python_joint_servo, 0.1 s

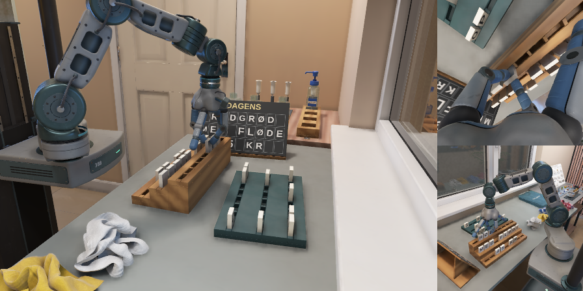R joints 50 -89 23 97 -3 61 -134, 470 131 129, -3 1 -100, -100 8 3, 9, tips 0 -13 158, 126 0 136, 0 15 159, -126 0 136. Torso joints 524. Base. Camera 718 -806 449, -21 92 -33, 97 23 1
arm.servo_j([0.874, -1.555, 0.405, 1.688, -0.046, 1.065, -2.337])
arm.gripper.move(0.009)
arm.move_thumb(0.000, -0.013, 0.158)
arm.move_index(0.126, 0.000, 0.136)
arm.move_middle(0.000, 0.015, 0.159)
arm.move_ring(-0.126, 0.000, 0.136)
torso.move(0.524)
base.move(0.000, 0.000, 0.000)

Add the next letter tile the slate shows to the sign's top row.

arm.servo_j([0.865, -1.543, 0.394, 1.676, -0.055, 1.097, -2.315])
arm.gripper.move(0.016)
arm.move_thumb(0.000, -0.018, 0.157)
arm.move_middle(0.000, 0.019, 0.159)
